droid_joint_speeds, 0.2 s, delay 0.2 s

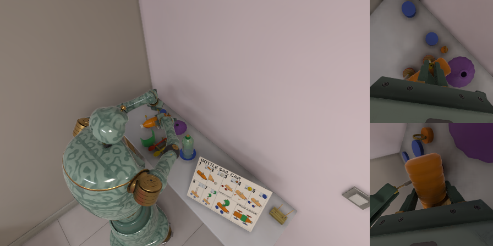R joints 68 -17 -79 38 95 -39 -113, 543 250 64, 20 75 -63, -23 -59 -78, 64. L joints 55 33 -39 95 81 -128 -77, 579 275 136, 33 15 -93, 42 -91 0, 14. Torso joints 323. Base. Camera -78 -582 1230, 48 43 -76, 67 -75 0

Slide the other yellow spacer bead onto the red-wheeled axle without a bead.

[0.00, 0.00, 0.00, 0.01, 0.00, 0.00, 0.01, 0.44, -0.11, -0.07, 0.09, -0.05, -0.17, 0.07, -0.12, 0.90, -0.001, 0.000, 0.000, 0.00]
